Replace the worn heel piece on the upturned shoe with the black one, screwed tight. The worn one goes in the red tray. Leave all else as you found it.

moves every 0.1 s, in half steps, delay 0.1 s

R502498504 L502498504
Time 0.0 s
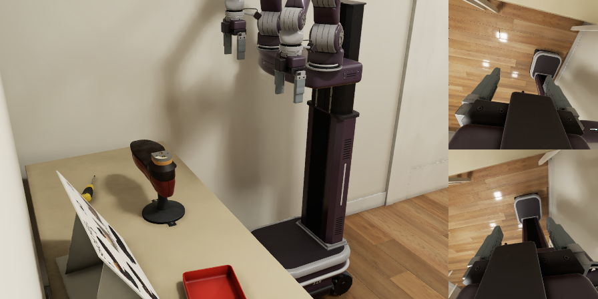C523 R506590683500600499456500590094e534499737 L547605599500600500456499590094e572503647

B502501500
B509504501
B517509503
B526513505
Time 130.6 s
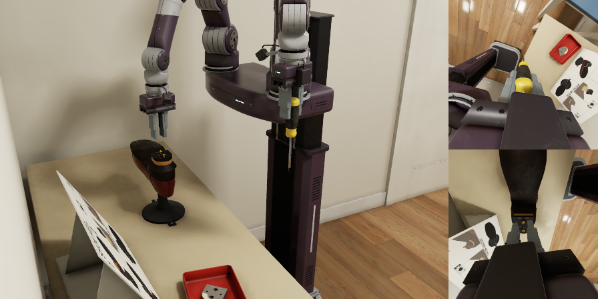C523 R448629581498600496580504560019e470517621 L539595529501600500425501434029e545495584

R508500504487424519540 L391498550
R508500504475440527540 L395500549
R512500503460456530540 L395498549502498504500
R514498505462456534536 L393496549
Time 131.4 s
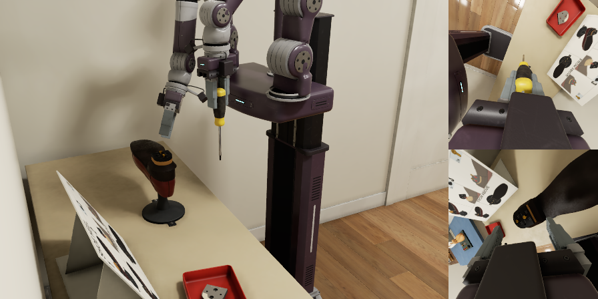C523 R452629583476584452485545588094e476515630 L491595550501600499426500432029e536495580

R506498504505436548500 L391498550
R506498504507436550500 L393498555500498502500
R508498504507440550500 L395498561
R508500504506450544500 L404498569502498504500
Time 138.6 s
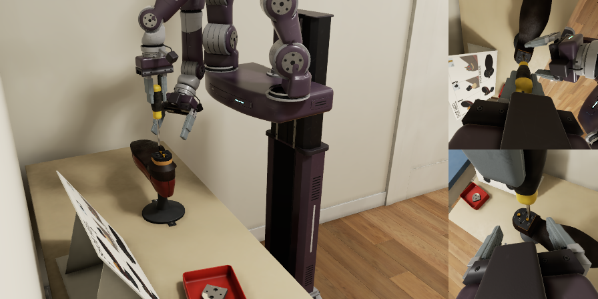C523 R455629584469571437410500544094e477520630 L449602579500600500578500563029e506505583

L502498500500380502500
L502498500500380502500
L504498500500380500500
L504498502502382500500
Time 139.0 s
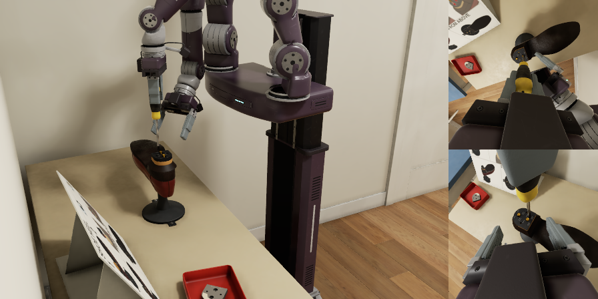C523 R455629584469571437410500544094e477520630 L449602579500600500499500600029e506504583

L502498502500382502500
L502498500500380502500
L502498500500380500500
L502498502500380500500
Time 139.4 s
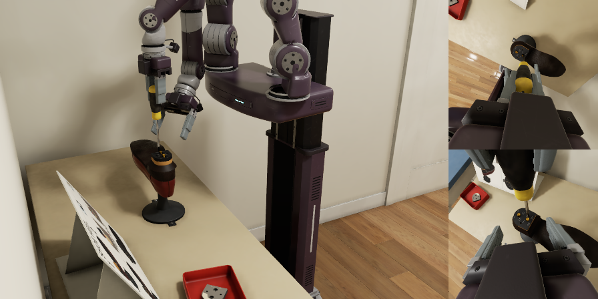C523 R455629584469571437410500544094e477520630 L449602579500600500429500571029e506504583

L502498502500380502500
L502498502500380502500
L502498500500380502500
L502498500500390502500
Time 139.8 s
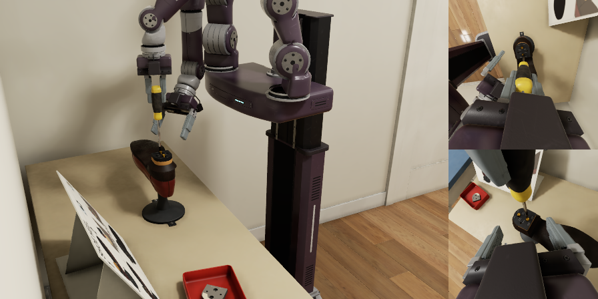C523 R455629584469571437410500544094e477520630 L449602579500600500402500478029e506505583

L502498500500428500500
L502498502500474500500
L502498502
L502498502500500500500
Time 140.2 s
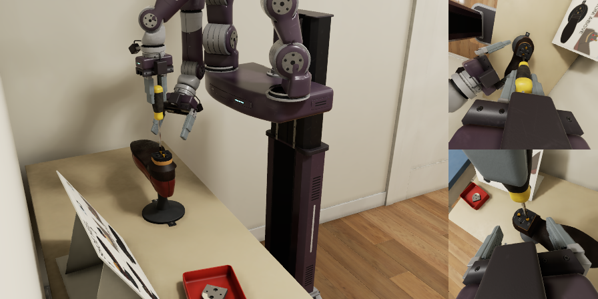C523 R455629584469571437410500544094e477520630 L449602579500600500420500439029e506505583

hold
L502506502
L502512502500508500500
L504508502500548500500
L506504502500594500500
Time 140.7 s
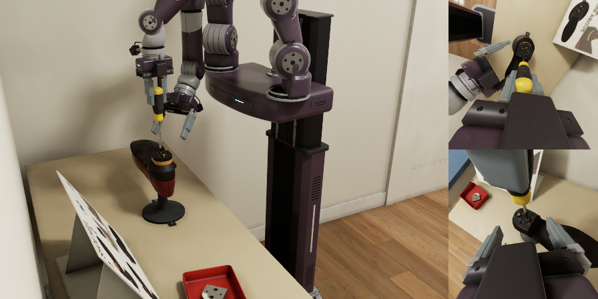C523 R455629584469571437410500544094e477520630 L449603579500600500417500445029e505505583

L506504502500616500500
L506504500500622500500
L504504500500622500500
L504504498500622500500
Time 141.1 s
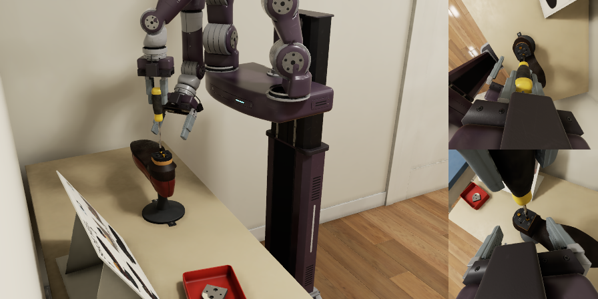C523 R455629584469571437410500544094e477520630 L450603580500600500403500525029e506505583

L504504498500622500500
L504504498500620500500
L502504498498620500500
L502504498498622500500
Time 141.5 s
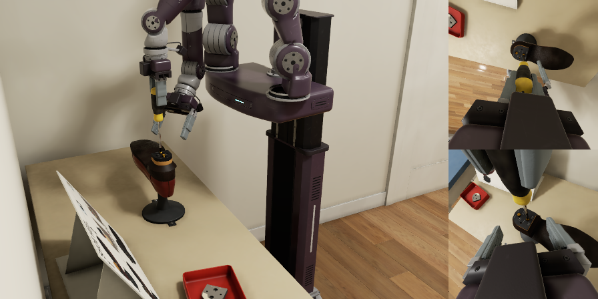C523 R455629584469571437410500544094e477520630 L450603579500600500459500591029e507505583

L500504498500622500500
L500504496500620500500
L498504498500620500500
L498504500498620500500
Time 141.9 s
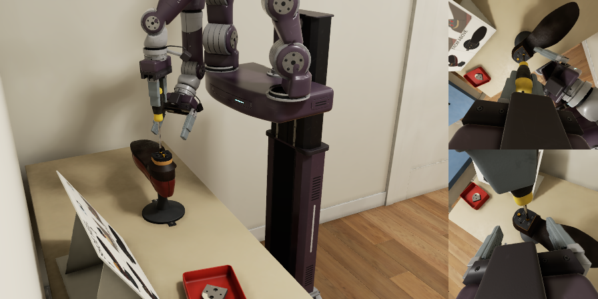C523 R455629584469571437410500544094e477520630 L450603578500600501545499589029e506505583

L498504500498622500500
L498504500500622500500
L498504500500622500500
L498504500500622500500
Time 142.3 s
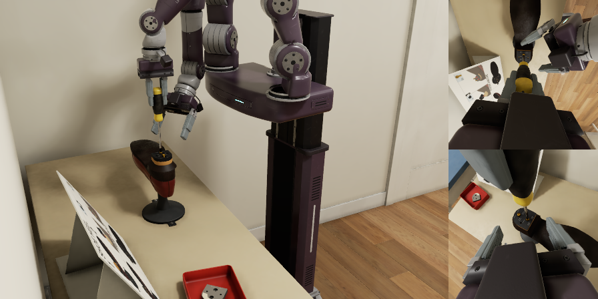C523 R455629584469571437410500544094e477520630 L449603578501600500598499521029e506505583

L498504502500622500500
L500504502500620500500
L500504504500622500500
L500502504500612500500
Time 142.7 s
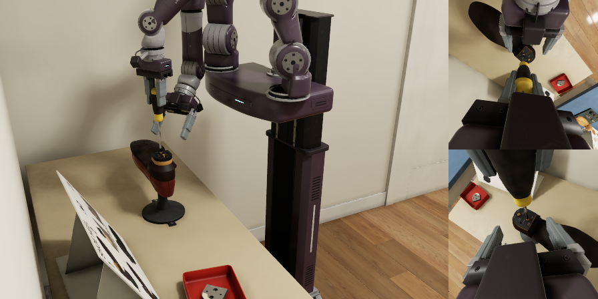C523 R455629584469571437410500544094e477520630 L449603578500600500578500437029e505505583

L502496502500572500500
L502490502500518500500
L504488504500456500500
L504492508500408502500
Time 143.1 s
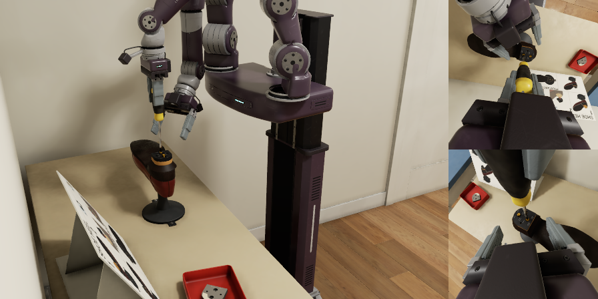C523 R455629584469571437410500544094e477520630 L449603578500600500547500411029e505505583

L504498508500384502500
L502498504500382500500
L502498502500382500500
L502498500500382500500
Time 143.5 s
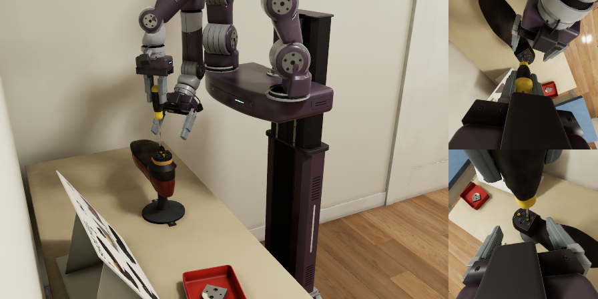C523 R455629584469571437410500544094e477520630 L449602580500600500598500480029e506505583

L502498500500382500500
L502498500500380500500
L502498502500380500500
L502498502500382500500
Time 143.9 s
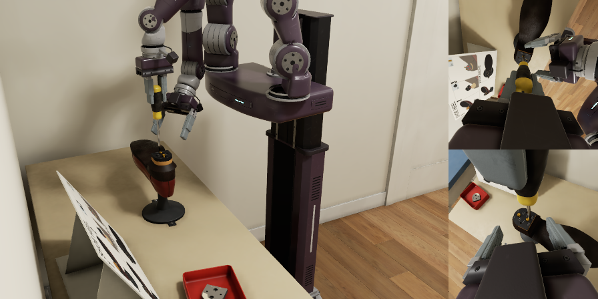C523 R455629584469571437410500544094e477520630 L449602579500600500577500563029e506505583

L502498500500380502500
L502498500500382502500
L502498502500380500500
L502498502500380500500
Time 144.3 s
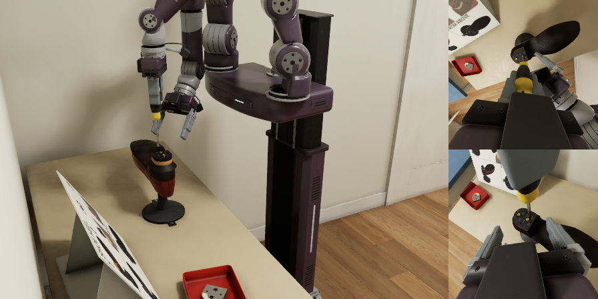C523 R455629584469571437410500544094e477520630 L449602579500600500511500599029e506505583

L502498500500382502500
L502498500500380502500
L502498502502380502500
L502498502502382502500
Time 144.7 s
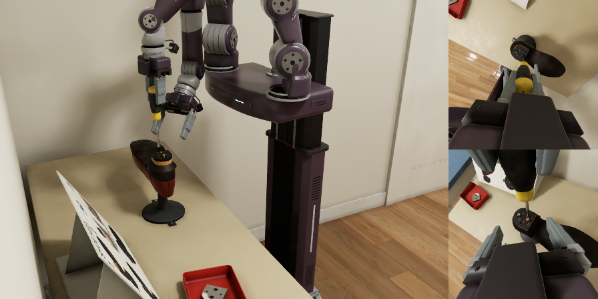C523 R455629584469571437410500544094e477520630 L449602579500600500422500562029e506505583

L504498500500380500500
L504498500500378500500
L502498502500380500500
L502498502500388502500
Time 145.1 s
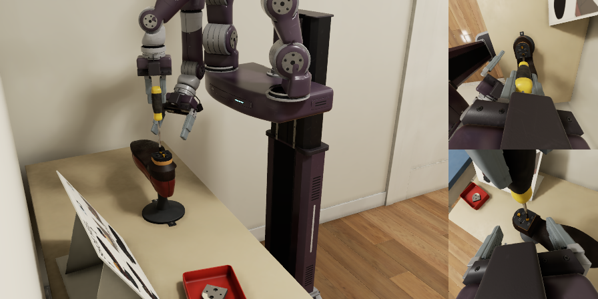C523 R455629584469571437410500544094e477520630 L449602579500600500403500477029e506505583

L502498502500430502500
L502498500500474500500
L502498500
hold
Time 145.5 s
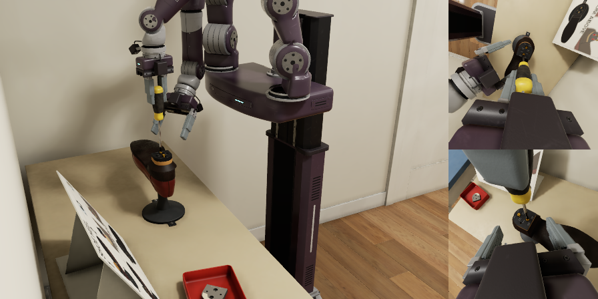C523 R455629584469571437410500544094e477520630 L449602579500600500421500439029e506505583

hold
L502504502
L502510502498508500500
L504508502498548500500
L506504500500594500500
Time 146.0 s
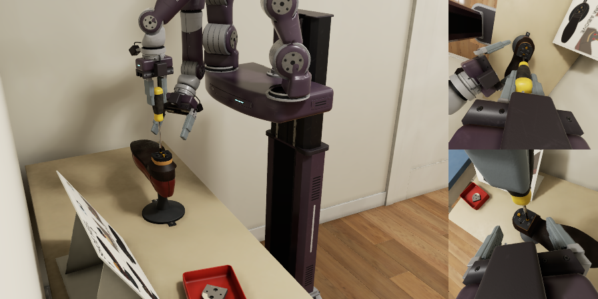C523 R455629584469571437410500544094e477520630 L449603580500600500419500441029e505505583

L506502498500616500500
L506502498500620500500
L504502498500620500500
L502502498498620500500
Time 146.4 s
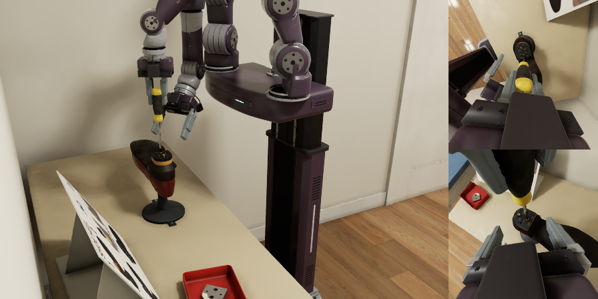C523 R455629584469571437410500544094e477520630 L450603580500600500401500514029e506505583

L502502498498622500500
L502502498498622500500
L502502496498620500500
L502502496500620500500
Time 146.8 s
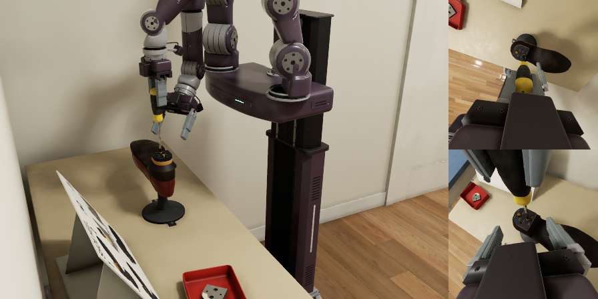C523 R455629584469571437410500544094e477520630 L450603579500600500449500586029e506505583

L500502496500620500500
L500502498498622500500
L500502500498620502500
L498502500498620502500
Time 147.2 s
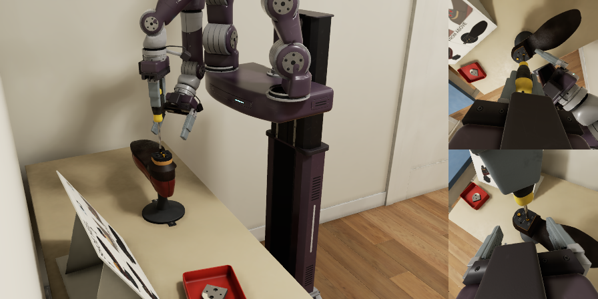C523 R455629584469571437410500544094e477520630 L450603578501600501536499593029e506505583

L498502500500622500500
L498502500500620500500
L498502500500618502500
L498502502500622502500
